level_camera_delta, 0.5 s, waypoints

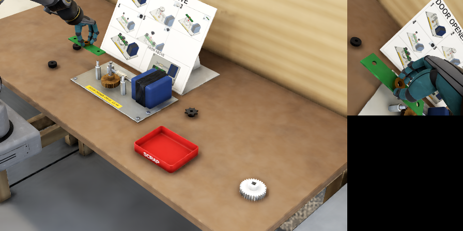R -268 935 1713, 0 100 -1, 70 0 71, 18, tips 12 22 104, 20 54 105, 5 52 105. Base. Camera 1058, 1 58 81, 100 -2 0

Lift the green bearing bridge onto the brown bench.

R420540580501500500485t501515496i499491497m500494498 B500500500
